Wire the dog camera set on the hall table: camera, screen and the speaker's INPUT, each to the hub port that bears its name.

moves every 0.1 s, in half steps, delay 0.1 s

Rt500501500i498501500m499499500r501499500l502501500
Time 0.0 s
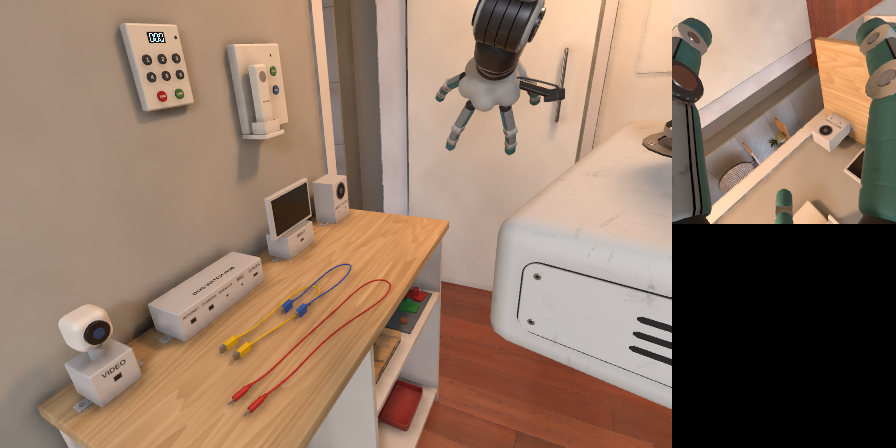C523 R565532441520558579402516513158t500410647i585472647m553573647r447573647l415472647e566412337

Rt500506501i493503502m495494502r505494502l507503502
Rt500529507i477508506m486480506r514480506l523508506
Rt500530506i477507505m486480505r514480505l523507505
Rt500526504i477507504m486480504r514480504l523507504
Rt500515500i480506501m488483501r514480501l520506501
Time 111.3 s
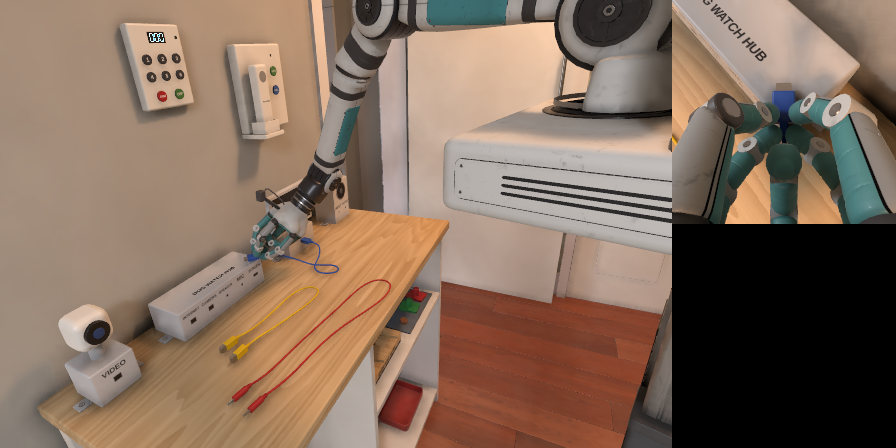C523 R440612466431568476533559574017t500480647i520493647m506506644r513483594l492496645e520484438

Rt500502499i498502500
Rt500504498i498503499l514508490
Rt500505498i497503499
hold
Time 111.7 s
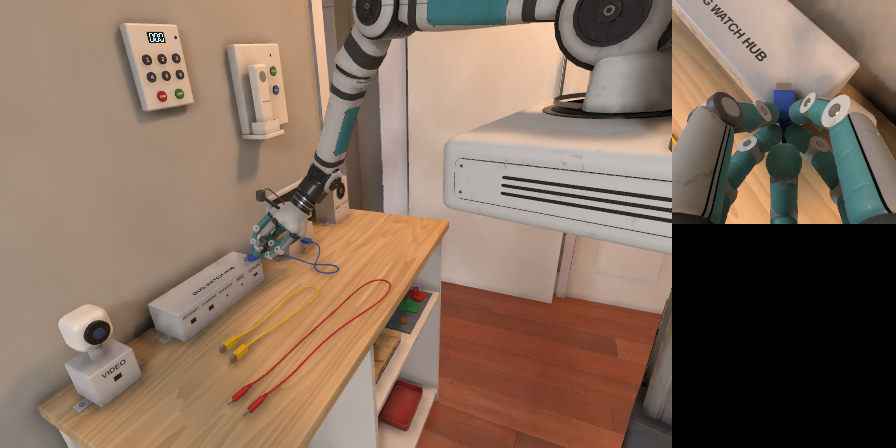C523 R440612466431568476532559574017t500480646i520493647m506505644r513483594l493495645e520484438

hold
R502494500
R502490500
R502488500
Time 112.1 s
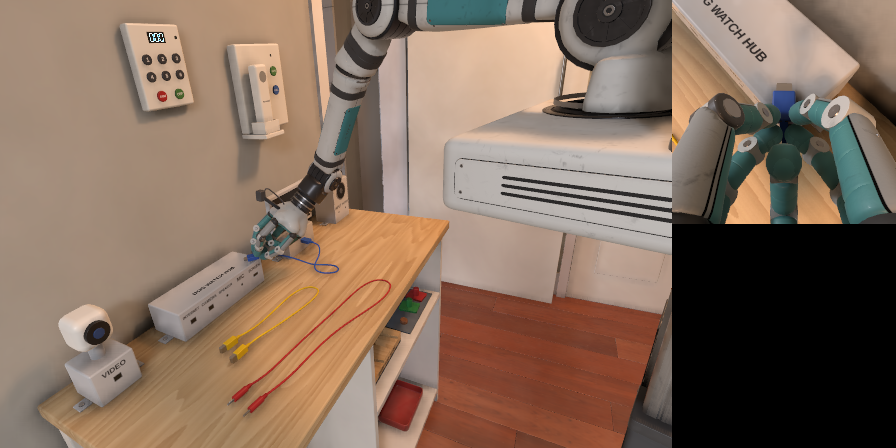C523 R439612466431568475532559574016t500481646i519494647m506506644r513483594l492496645e520484438

R502488499
hold
R502494499
hold
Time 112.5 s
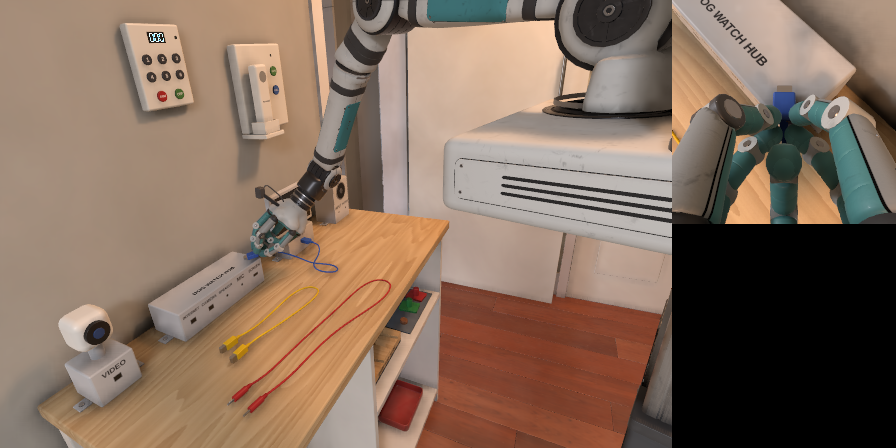C523 R439610466431568476533559574015t500482645i519495647m506506644r513483594l492496645e521483438

hold
hold
R521498489
R542498480
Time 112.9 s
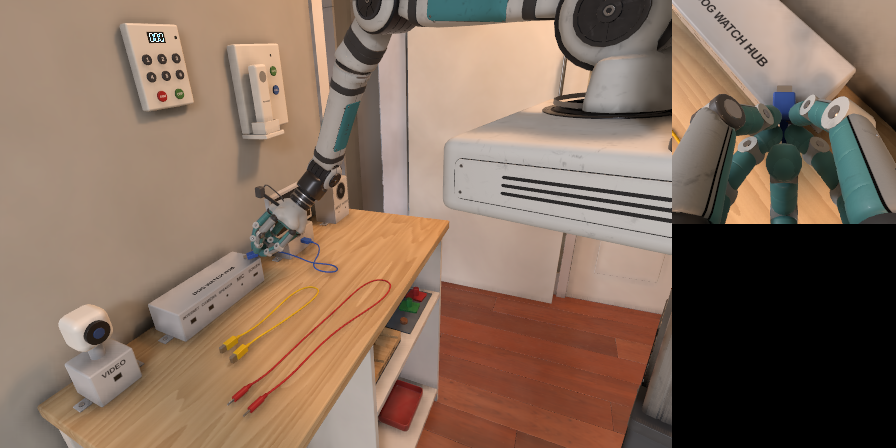C523 R440610466431568476532559574015t500482645i519495647m506506644r513483594l492496645e521482438

R550496475500500498500
R546498474500500494500
R528502478501504480500
R510502486505508464500
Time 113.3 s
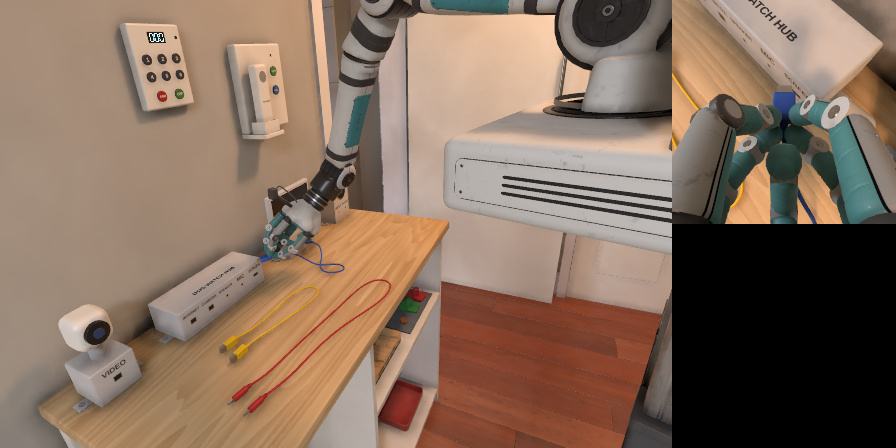C523 R450610460434571476536558574015t500482645i519495647m506506644r513483594l492496645e523477438

R499502487510512459500
R499504487514514460500
R501502490519516466500
R501500490522518477500
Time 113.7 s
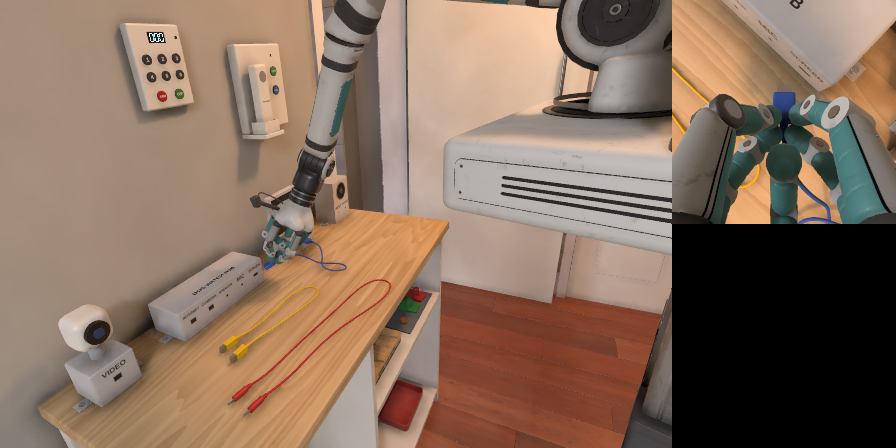C523 R450612458459591491559534573015t500483645i519495647m506506644r513483594l492496645e516468428

R503504488521520483500
R505504489522520485500
R501506486529522493500
R502510482535528499500
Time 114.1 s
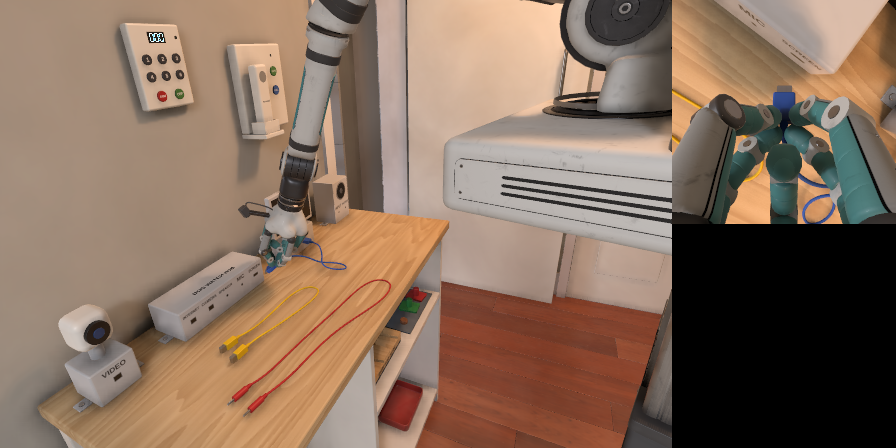C523 R450613457468594510571517568015t500483645i519495647m506506644r513483594l492496645e512465422

R511510482534528504500
R512508486524520510500
R506506491515514516500
R504506493513512516500
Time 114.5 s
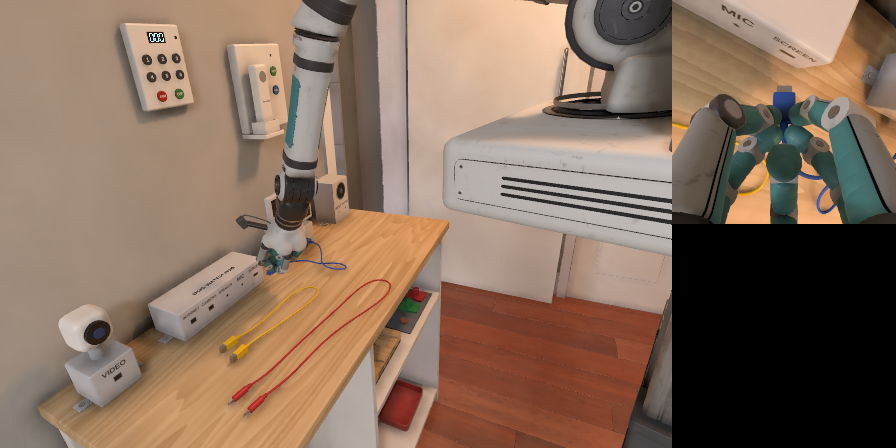C523 R451615454467588535582507557015t500483645i519495647m506506644r513483594l492496645e506465413

R504506491513512516500
R506506491509512523500
R508506492502512533500
R508508492496514542500
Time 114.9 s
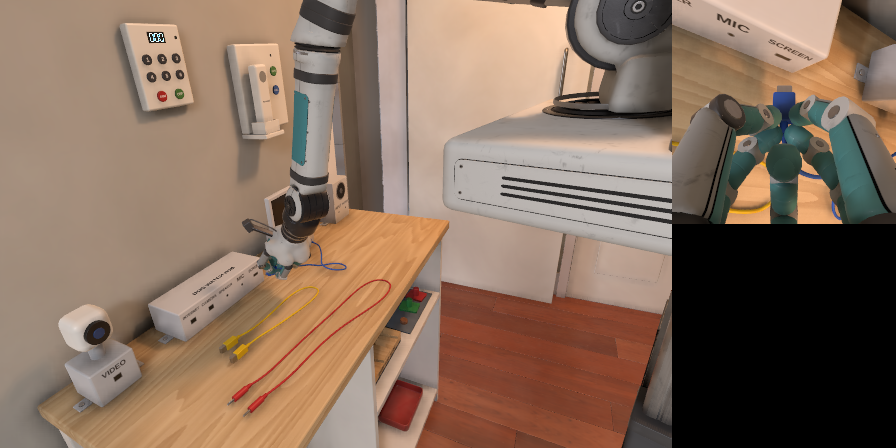C523 R451616452458579545585517551015t500483645i519495647m506506644r513483594l492496645e504468411

R506508491488514547500
R507508489480512548500
R506506491476510546500
R505506495476508537500
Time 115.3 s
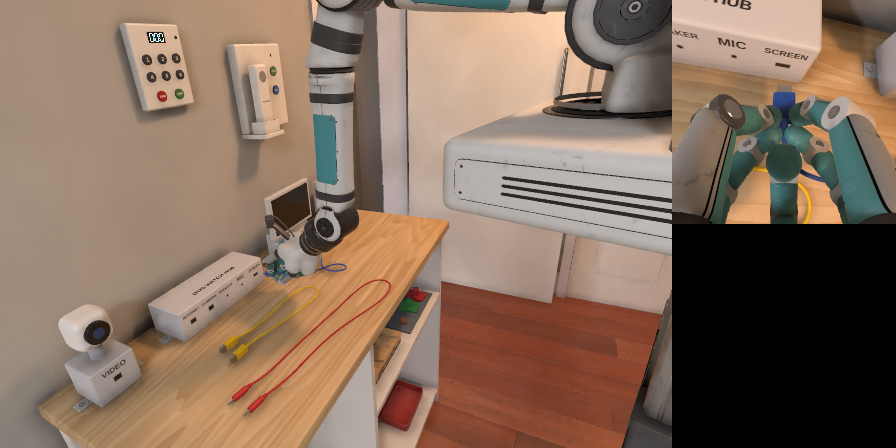C523 R452618450437565542577550538015t500483645i519495647m506506644r513483594l492496645e504475415

R502506499481506526500
R497508503490502516500
R490512506496500507500
R488516507
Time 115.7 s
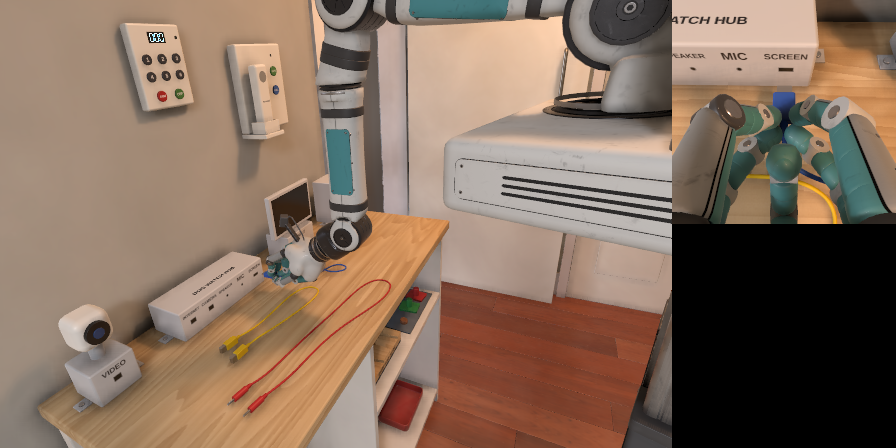C523 R451620450427558537568567529015t500483645i519495647m506506644r513483594l492496645e506482420

R492510506
R497502503
hold
hold
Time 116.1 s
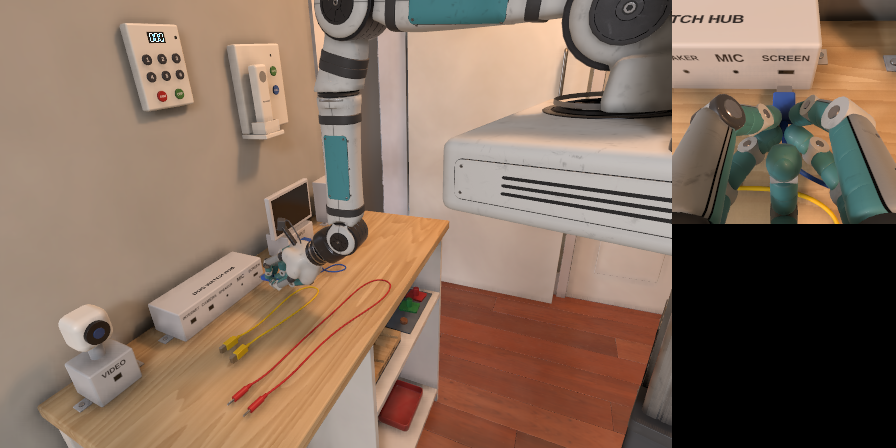C523 R449622451427558537568567529015t500483645i519495647m506506644r513483594l492496645e505484421

R497500505500500502500
R491502510501500504500
R491500510501500504500
R492498506499500504500
R495498503
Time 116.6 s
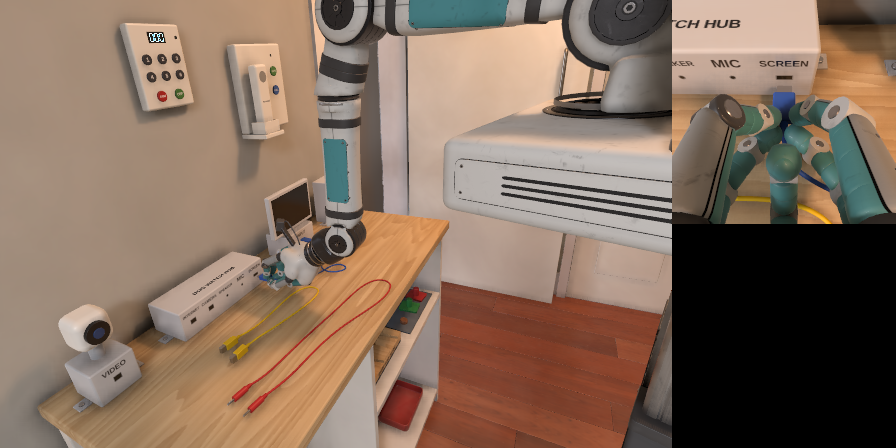C523 R447622453426556537567568529015t500483645i519495647m506506644r513483594l492496645e505486421

hold
R502498500
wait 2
R500498500
R498496501
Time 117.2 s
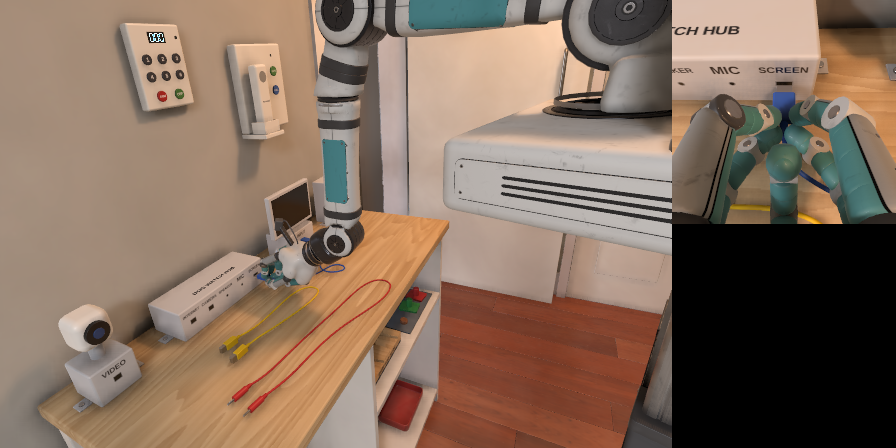C523 R446622453426556537566569529015t500483645i519495647m506506644r513483594l492496645e505487421

R497496503
R497498503
hold
hold
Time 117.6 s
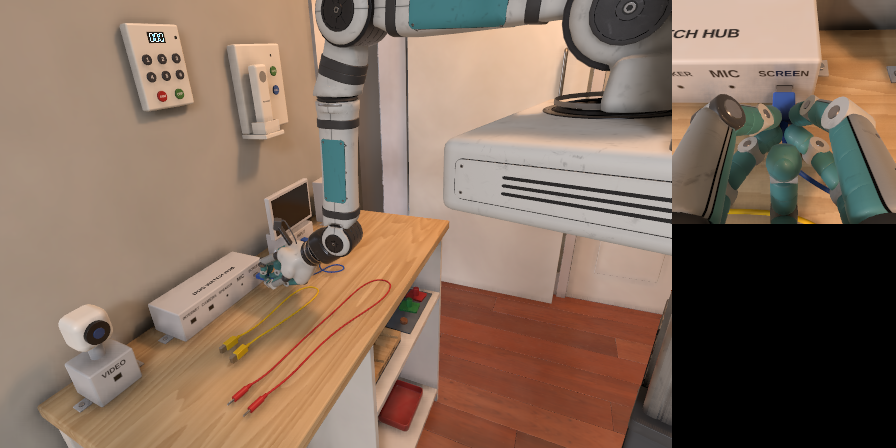C523 R445622454426556537566569529015t500483645i519495647m506506644r513483594l492496645e505487421

R497496503
R495494505
R492492506
R490492508t500496502i501498500
R490494508t500493502i502497499
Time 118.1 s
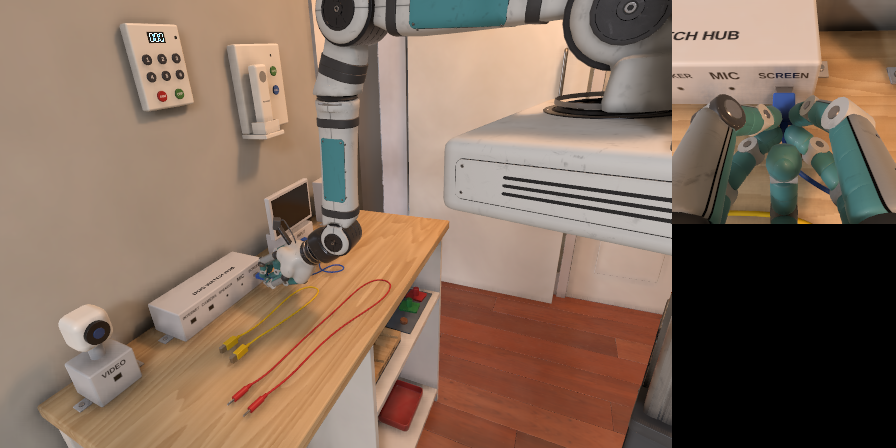C523 R445622454426556537567569529015t500483645i519495647m505506644r513483594l492496645e505486421

R487492509i502496499
R485492511t500498501i501499500
R483492510t500502500l515506490
R483490512i499502501l516505490
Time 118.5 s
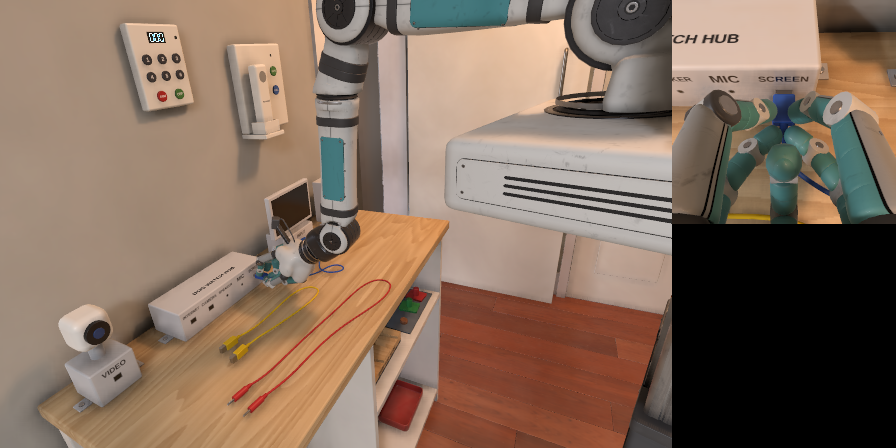C523 R444622454426557537567569528019t500477647i520492646m504507644r513483594l491498645e505486421

R480490514
R478490513
R476490514
R475490516
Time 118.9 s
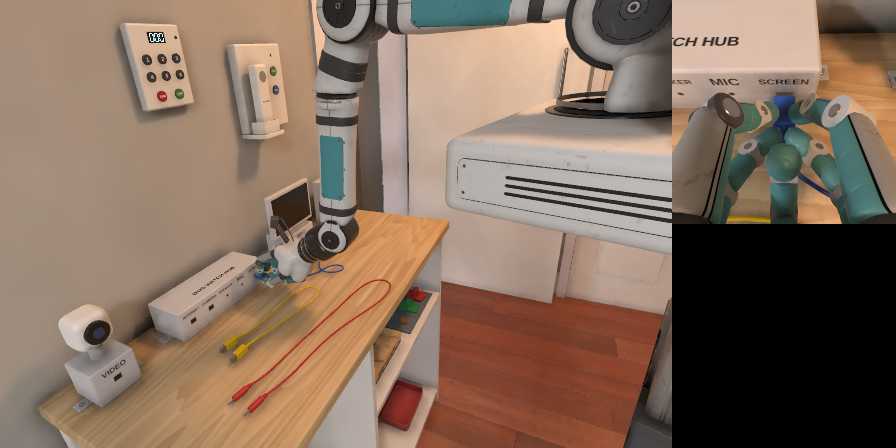C523 R443621454427557536567568528018t500479647i519494647m503508644r513483594l490499645e505486421

R478494515
R475492516
R473492516
hold
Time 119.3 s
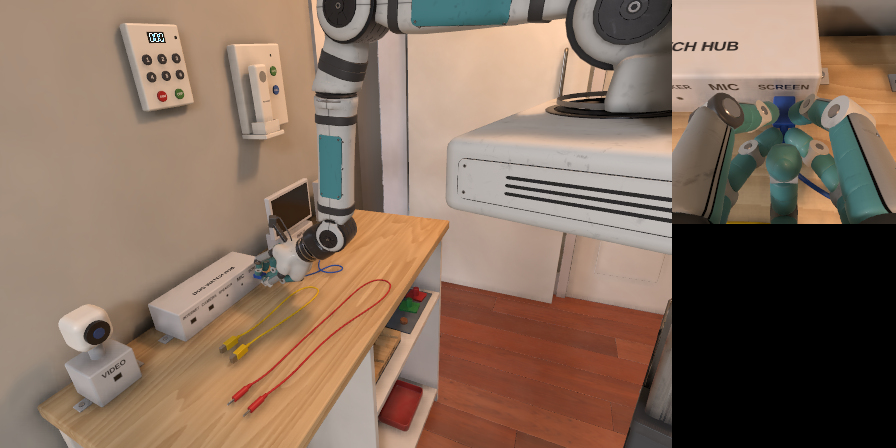C523 R443621455427557536567568528018t500479647i519494647m503509644r513483594l490499645e505486421

hold
R480494514
R485496511
R490498508
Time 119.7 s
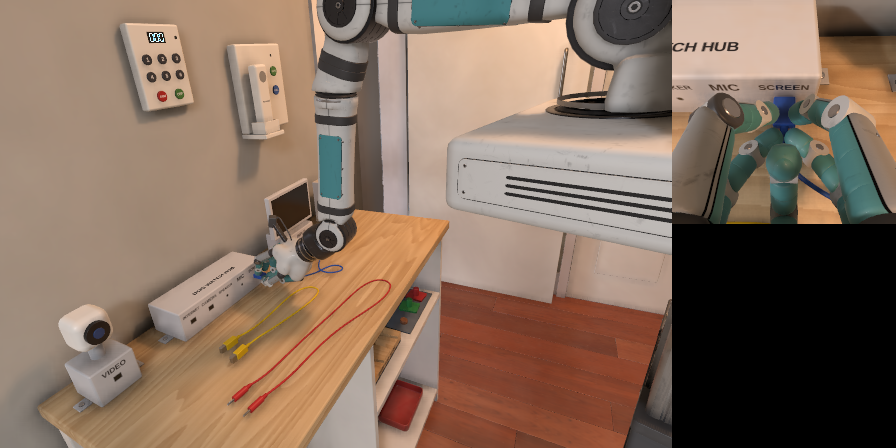C523 R443621455427557536567568528018t500479647i519494647m503509644r513483594l490499645e505486421

R495498505
R499500504
R502500500
R502498500
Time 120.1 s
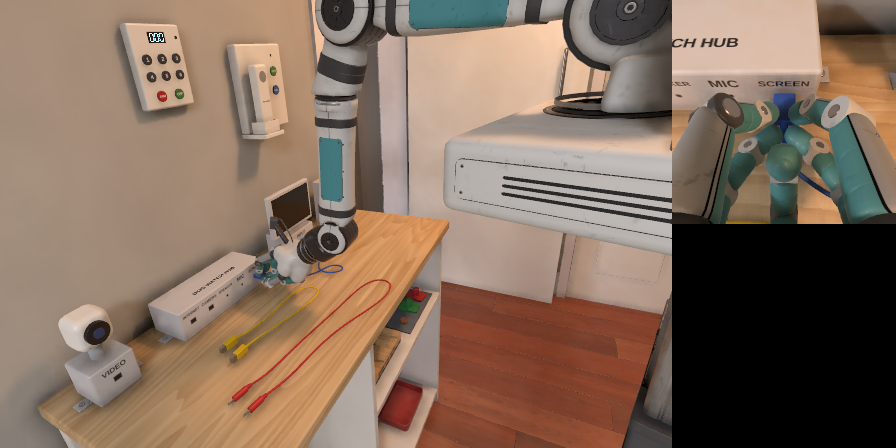C523 R443622455426556537567569529017t500479647i519494647m505506644r513483594l492497644e505487421

hold
Ri500500499
hold
Ri500500498
Ri500500499
Rt500498499i502499500m500501497l499500498
Rm506508500l491497500
Rl491497500
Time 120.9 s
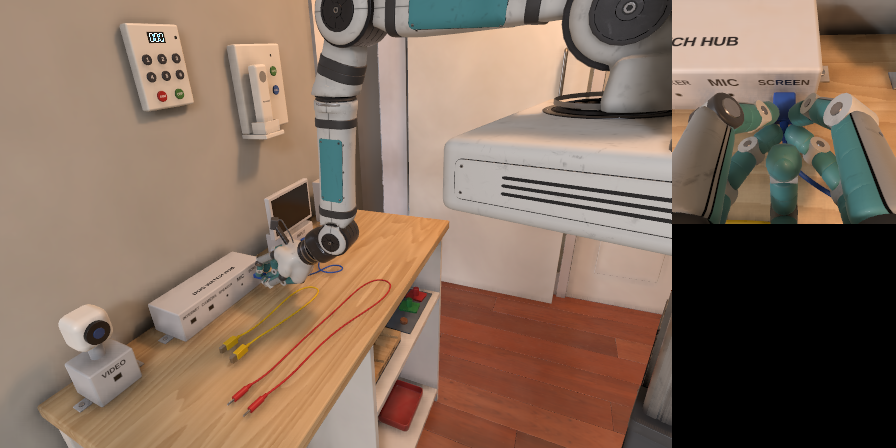C523 R443622455426556537566569529018t500479647i519494645m506506644r513483594l492496645e505487421

Ri501500501m506508500l491496500
R504498499m504506502l492498501
Rt500500501m501503502l497500502
Rm499501503l500501502
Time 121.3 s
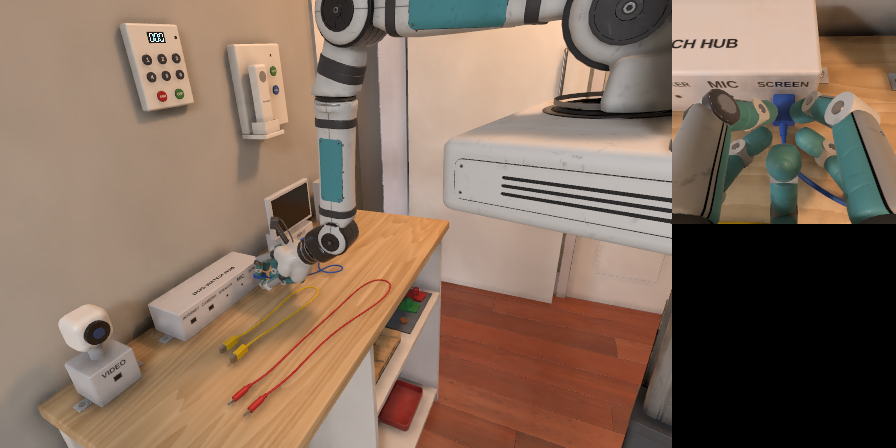C523 R443622455426556537566569529026t500478646i521493647m512514643r513483594l483493644e505487421

Rm498499502
Rl502501501
hold
hold
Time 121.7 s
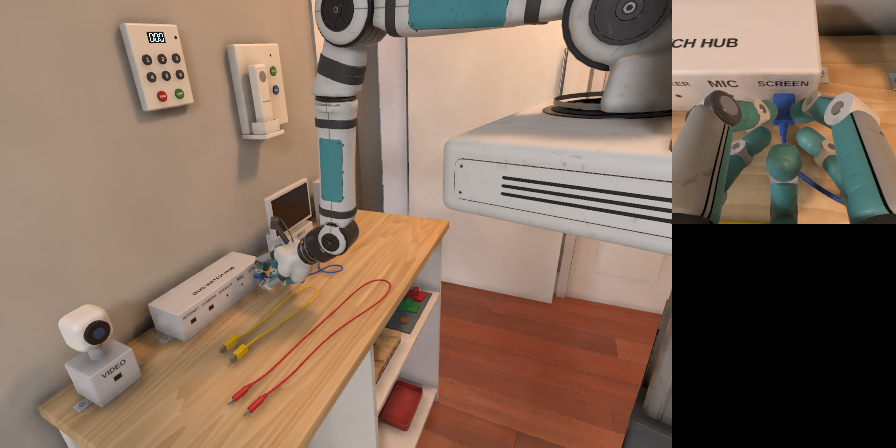C523 R443622455426556537566569529026t500478647i521493647m511515647r513483594l482494646e505487421

R512478495
R518460486500498500500
R517456465503482497500
R515464442504464491500
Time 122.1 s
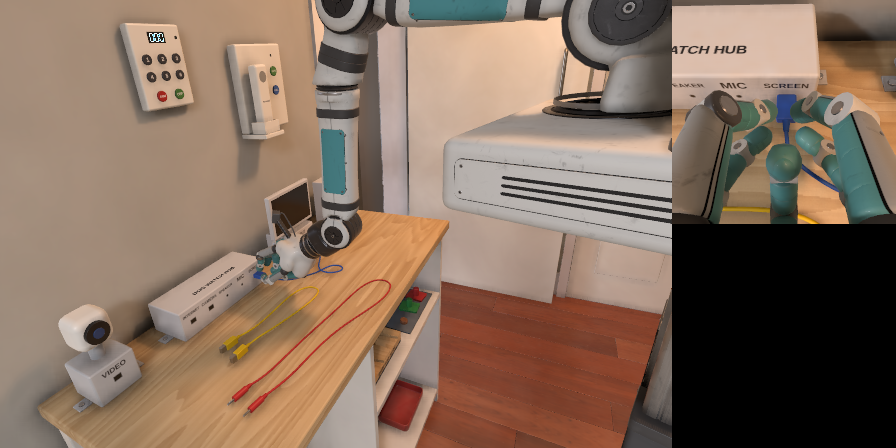C523 R445617452425556535566569531025t500477647i521493647m511515647r513483594l483494647e506482421

R512464427503454488500
R513464417503448486500
R514466413505444487500
R512472412503444486500
